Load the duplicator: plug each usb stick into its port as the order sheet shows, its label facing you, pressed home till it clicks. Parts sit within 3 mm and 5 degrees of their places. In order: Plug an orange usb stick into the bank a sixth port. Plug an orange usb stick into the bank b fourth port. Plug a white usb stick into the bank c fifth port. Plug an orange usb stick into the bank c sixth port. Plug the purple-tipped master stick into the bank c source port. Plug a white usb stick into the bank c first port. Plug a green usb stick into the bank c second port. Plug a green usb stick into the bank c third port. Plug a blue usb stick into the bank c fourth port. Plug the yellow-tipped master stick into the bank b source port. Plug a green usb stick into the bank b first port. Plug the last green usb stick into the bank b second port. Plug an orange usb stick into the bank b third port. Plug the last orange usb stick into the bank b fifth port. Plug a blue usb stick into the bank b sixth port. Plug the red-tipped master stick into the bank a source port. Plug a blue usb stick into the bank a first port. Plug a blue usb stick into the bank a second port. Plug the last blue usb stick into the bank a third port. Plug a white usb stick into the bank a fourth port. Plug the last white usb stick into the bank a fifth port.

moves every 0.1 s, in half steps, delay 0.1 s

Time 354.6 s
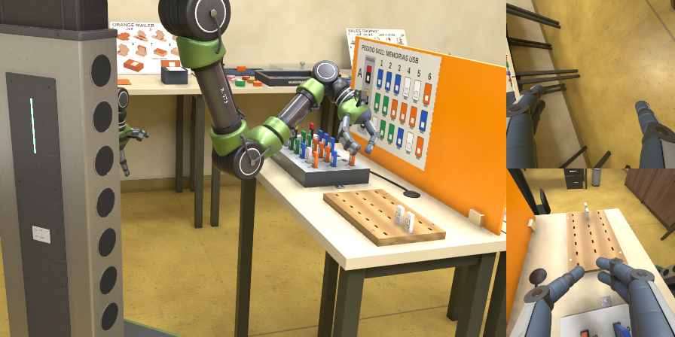C518 R574598591509563423402491481017t500483645i512516647m488517646e495605585 L407642704527569567474572436126t500575645i512426647m488426647e365612600

R527506356
R529506354
R529508354
R529508354497500500500
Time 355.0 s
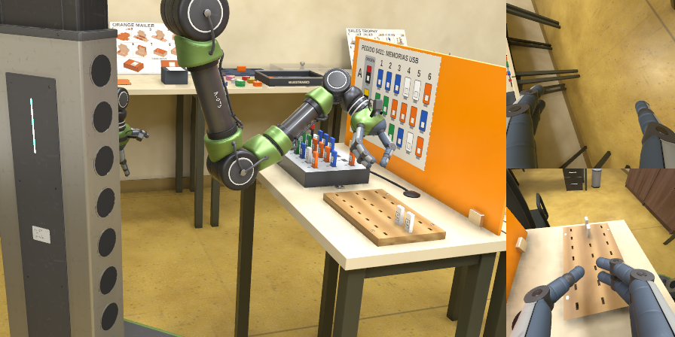C518 R579599569509563423402491481017t500483645i512516647m488517646e492608576 L407642704527569567474572436126t500575645i512426647m488426647e365612600

R527506356
R527506356
R526506357
R524510364
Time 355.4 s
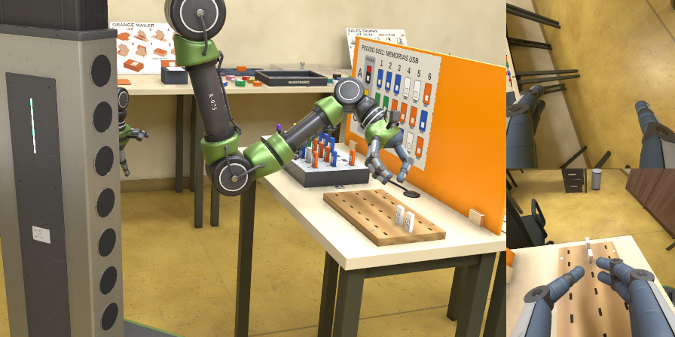C518 R584601546509562422402490481017t500483645i512516647m488517646e490609569 L407642704527569567474572436126t500575645i512426647m488426647e365612600

R523518377
R516536407
R511554438
R504564467
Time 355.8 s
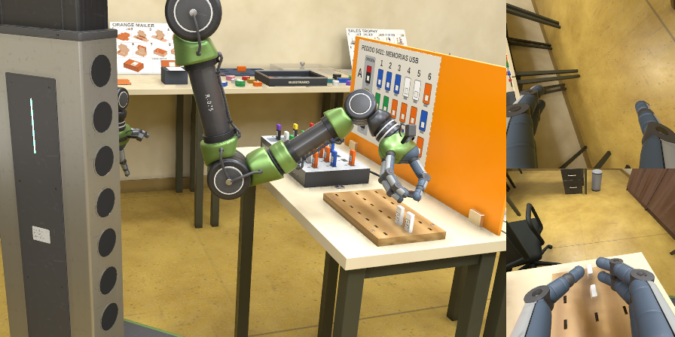C518 R588605527509562422402490481017t500483645i512516647m488517646e490609564 L407642704527569567474572436126t500575645i512426647m488426647e365612600

R500562486
R499550496
R497536497
R499522499
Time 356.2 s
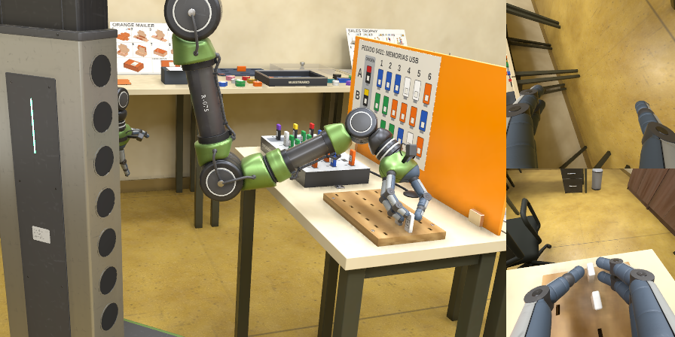C518 R588614524509562422402490481017t500483645i512516647m488517646e486610563 L407642704527569567474572436126t500575645i512426647m488426647e365612600

hold
hold
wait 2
R497500500t500502500i500498500m500499500
R497502500t500505498i500496499m500496499
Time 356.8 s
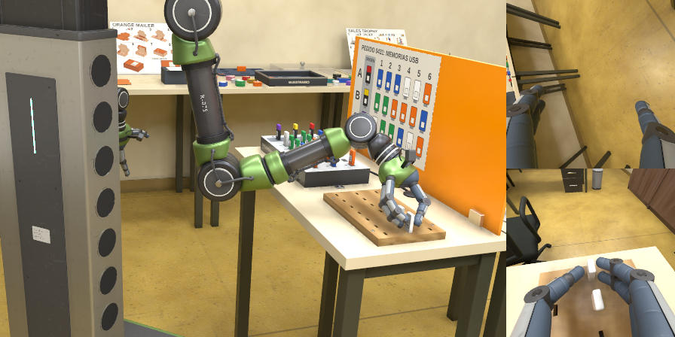C518 R588616524509562422402490481017t500483645i512516647m488517646e485610563 L407642704527569567474572436126t500575645i512426647m488426647e365612600

Rt500505500i500495500m500495500
Ri500495500
Rt500503501m500496501
Rt500501500i500499500m500499500
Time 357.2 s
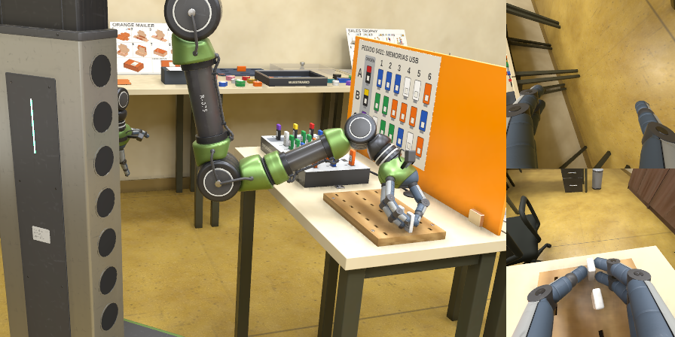C518 R588617525509562422402490481008t500487645i512512647m488513646e485610563 L407642704527569567474572436126t500575645i512426647m488426647e365612600

Rt500504498i500497499m500497499
Rt500507496i500495497m500495497
Ri500494497
R499496499t500507498i500493498m500494498
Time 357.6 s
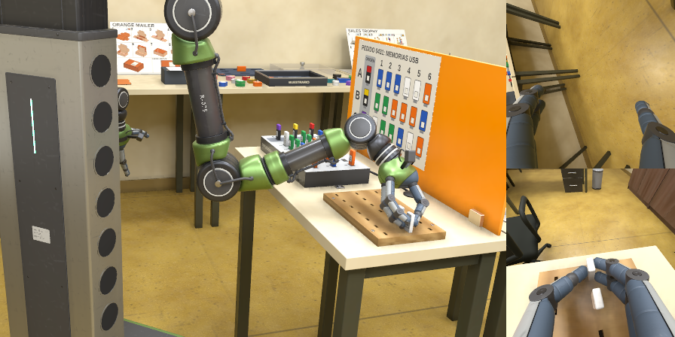C518 R588617525509562422402490481006t500489645i512511646m488512646e485610563 L407642704527569567474572436126t500575645i512426647m488426647e365612600

R497484500t500507498
R497468500i500494498
R499446499m500495498
R499428499
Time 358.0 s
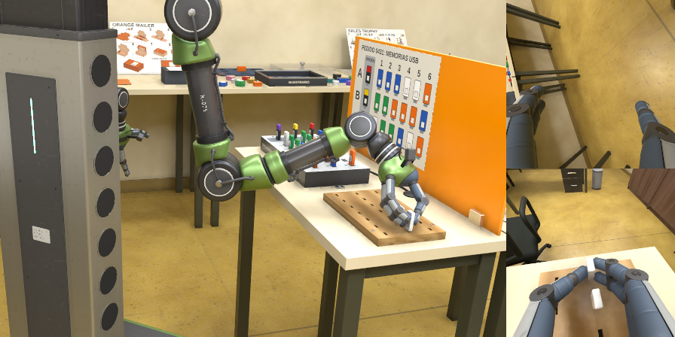C518 R588615525509562422402490481005t500489645i512510647m488511646e486610563 L407642704527569567474572436126t500575645i512426647m488426647e365612600

R497416500
R496414510
R489426540
R482446572
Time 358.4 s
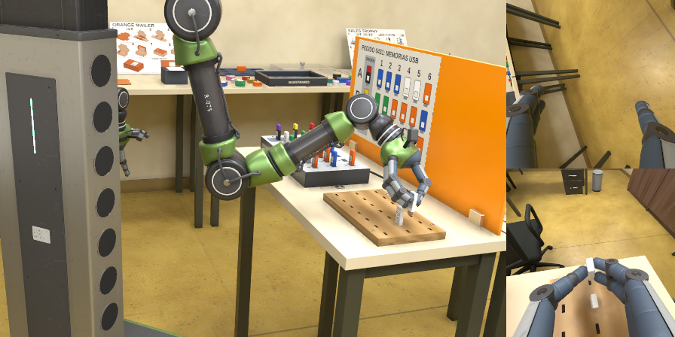C518 R588603525509562422402490481005t500489645i512510646m488511646e491609563 L407642704527569567474572436126t500575645i512426647m488426647e365612600

R475464605
R471476626
R470484636
R470488642
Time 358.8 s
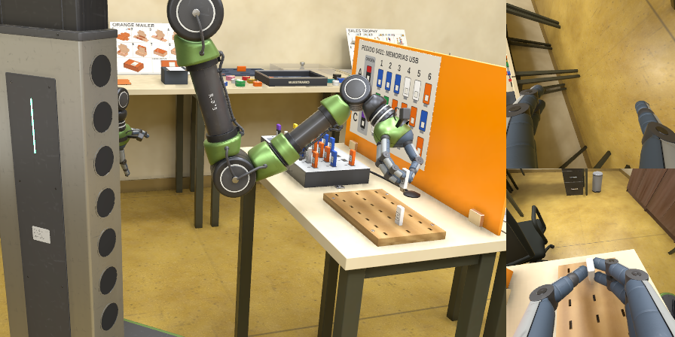C518 R585596539509562422402490481005t500489645i512510646m488511646e493608567 L407642704527569567474572436126t500575645i512426647m488426647e365612600

R470490642
R469490643
R469490643
R469490643
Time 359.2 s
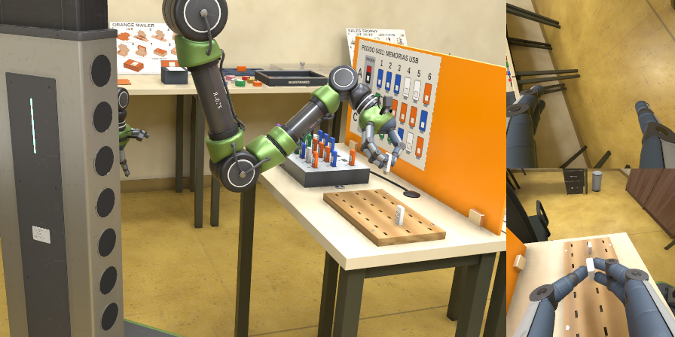C518 R581595562509562422402490481005t500489645i512510646m488511646e494608574 L407642704527569567474572436126t500575645i512426647m488426647e365612600

R469490643
R469490643
R469488643
R470488642
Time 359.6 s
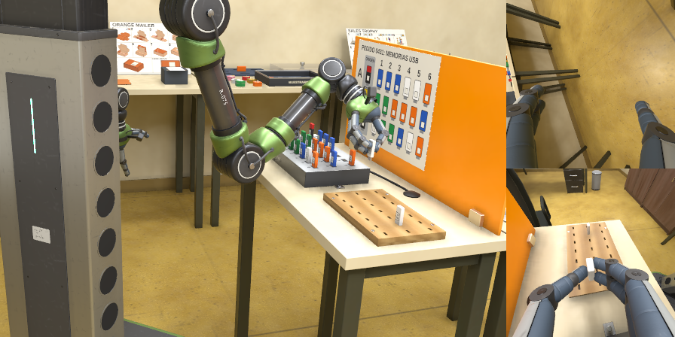C518 R576593585509562422402490481005t500489645i512510646m488511646e496605583 L407642704527569567474572436126t500575645i512426647m488426647e365612600

R469488643
R469490643501500499500
R469490643
R470492639
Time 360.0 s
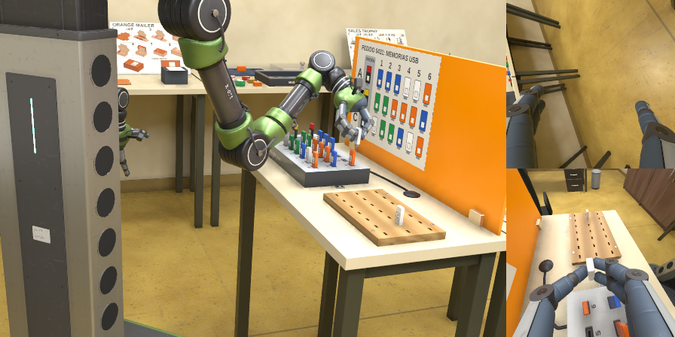C518 R572592608509562422402490481005t500489645i512510646m488511646e499601595 L407642704527569567474572436126t500575645i512426647m488426647e365612600

R471496632
R473504619
R478526588
R485548555
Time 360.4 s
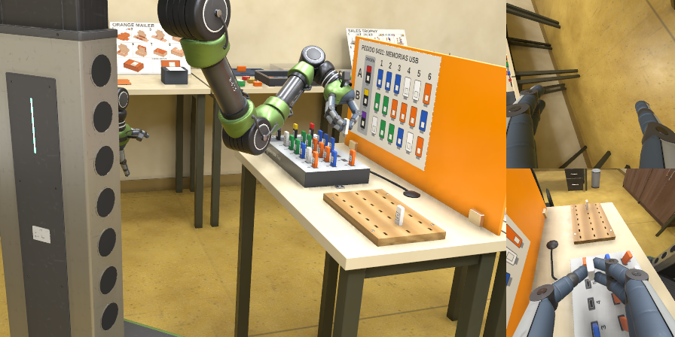C518 R567591630510562422402491481005t500489645i512510646m488511646e500594607 L407642704527569567474572436126t500575645i512426647m488426647e365612600

R493562527
R496562510
R499550501
R499538499
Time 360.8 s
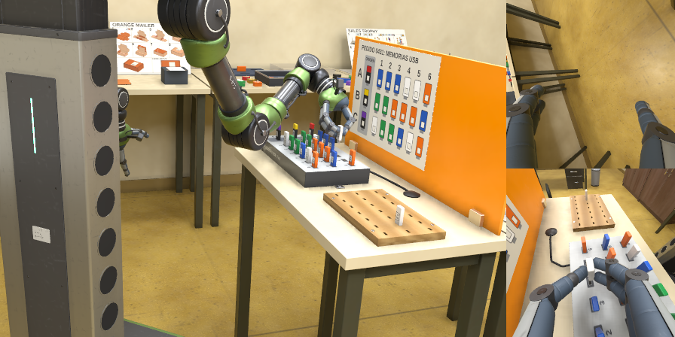C518 R566600637509562422402491481005t500489645i512510646m488511646e499593609 L407642704527569567474572436126t500575645i512426647m488426647e365612600

R499522499
hold
hold
hold
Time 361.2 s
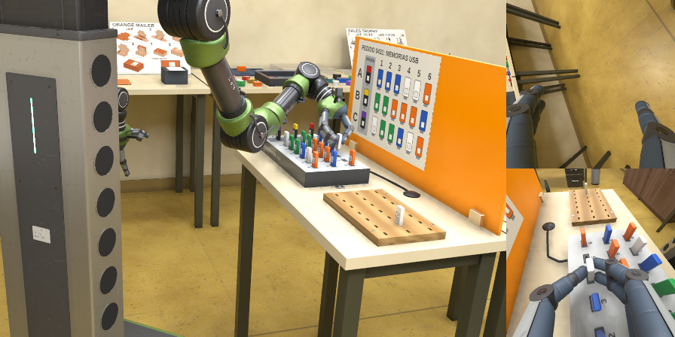C518 R566605637509562422402491481005t500489645i512510646m488511646e498595608 L407642704527569567474572436126t500575645i512426647m488426647e365612600

hold
R499506496500498497500t500510496i500492497m500493498
R499516493500496494500t500518491i500485493m500487494
R499518493t500524486i500480490m500481491
R499518496
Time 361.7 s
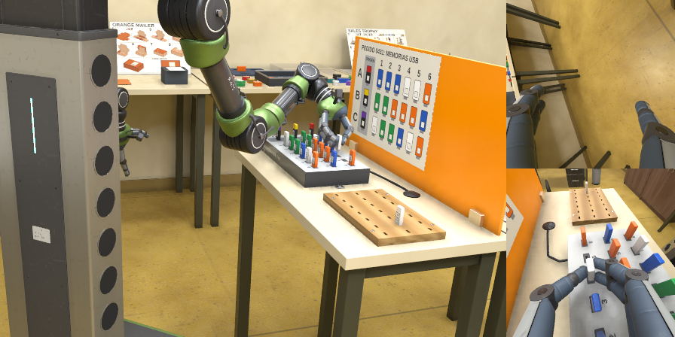C518 R566606637511562422402492480004t500490645i512510646m488511646e498595607 L407642704527569567474572436126t500575645i512426647m488426647e365612600

R500516497500500497500i500479490m500481491
R499516499
R499520499
R499522499
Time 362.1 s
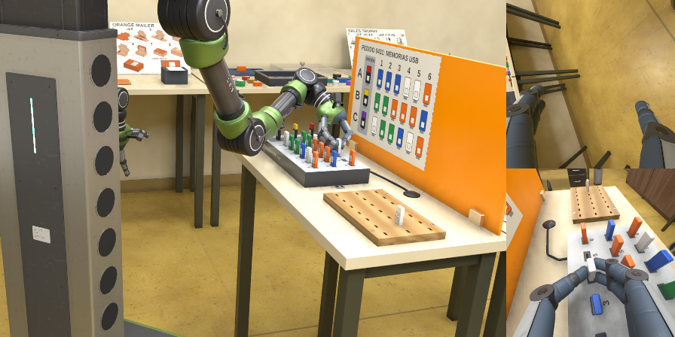C518 R566608636513562422402494479003t500491644i512510646m488511646e497596606 L407642704527569567474572436126t500575645i512426647m488426647e365611600

R499524499
hold
R500512497
R500496497
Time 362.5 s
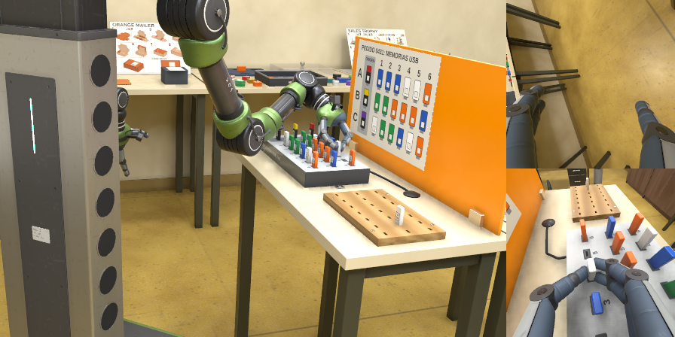C518 R566610637513561422402494479003t500491644i512510646m488511646e497596606 L407642704527569567474572436126t500575645i512426647m488426647e365611600

hold
R497496497501500501500
R497496497
hold
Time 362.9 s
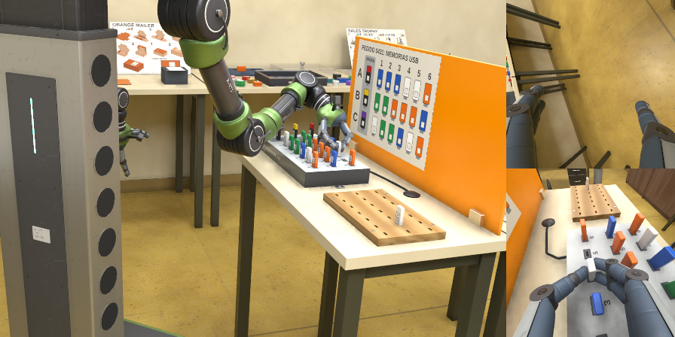C518 R566610636513562422402494479003t500491644i512510646m488511646e497597606 L407643704527569567474572436126t500575645i512426647m488426647e365612600

hold
R499498499t500517491i500483492m500485493
Rt500506498i500494498m500495498
Rt500499500i500501500m500501500
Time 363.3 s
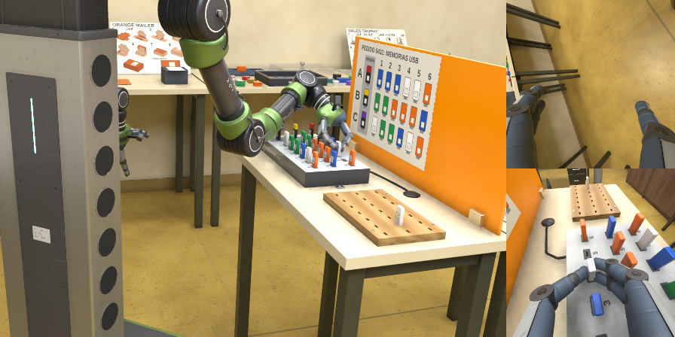C518 R566610636512562422402494479003t500491644i512510646m488511646e496597606 L407642704527569567474572436126t500575645i512426647m488426647e365612600

R499494499t500498500i500502500m500502500
R499482499t500497500i500503500m500503500
R499466499i500503500m500503500
R499444499
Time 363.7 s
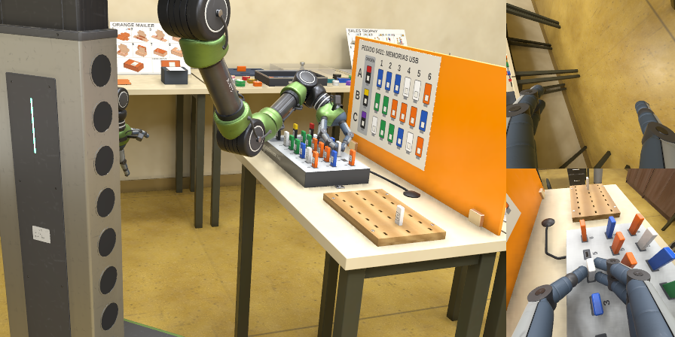C518 R566609636512562422402494479008t500487644i512513646m488513646e497596606 L407642704527569567474572436126t500575645i512426647m488426647e365612600

R500428494t500498500i500503500m500502500
R505430469t500497501
R511444435t500497501m500501500
R518468399t500497501i500501500m500501500
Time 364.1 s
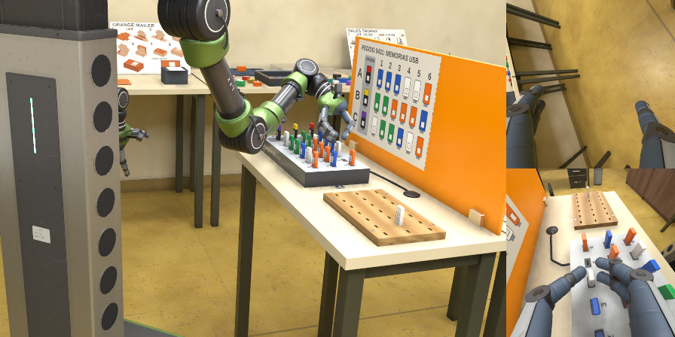C518 R566600635513562423402494479014t500485645i512516647m488516646e498595607 L407642704527569567474572436126t500575645i512426647m488426647e365612600

R523488374499502501500
R524500358
R527506353
R526508351499500501500
